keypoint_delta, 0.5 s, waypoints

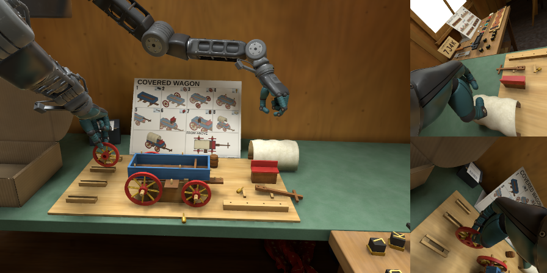R -300 354 816, 27 96 -1, 1 0 100, 3, tips 15 35 124, 24 54 125, 6 53 125, -10 42 56. L 230 294 943, 0 100 -2, -63 1 78, 11, tips 17 -29 106, 18 -65 107, 6 -43 74, -10 -40 66. Base. Camera 1308, 1 37 93, 100 -3 0

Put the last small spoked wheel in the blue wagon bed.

R608479552501500503501500494t501519493i498492497m499489494r500500499 L500500500503500496497500503t500500500i500500500m500500500r500500500 B500500500
